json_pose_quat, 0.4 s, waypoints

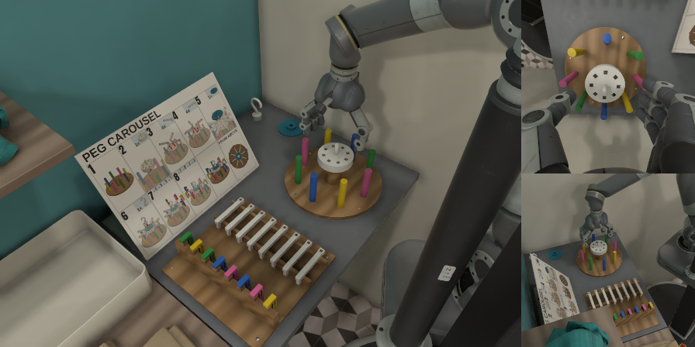R 436 326 164, 1 1 -100, 45 89 1, 111, tips 0 -68 176, 30 66 178, 0 66 178, -30 66 178. Base. Camera -388 292 847, 68 20 -71, 24 -97 -4
{"arm": {"position": [0.436, 0.326, 0.164], "rotation": [0.003, 0.231, 0.973, 0.004], "gripper": 0.111, "thumb": [0.000, -0.068, 0.176], "index": [0.030, 0.066, 0.178], "middle": [0.000, 0.066, 0.178], "ring": [-0.030, 0.066, 0.178]}, "base": [0.000, 0.000, 0.000]}

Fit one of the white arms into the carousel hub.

{"arm": {"position": [0.411, 0.357, 0.166], "rotation": [0.005, 0.232, 0.973, 0.008], "gripper": 0.080, "thumb": [0.000, -0.055, 0.176], "index": [0.030, 0.047, 0.178], "middle": [0.000, 0.047, 0.178], "ring": [-0.030, 0.047, 0.178]}, "base": [0.000, 0.000, 0.001]}
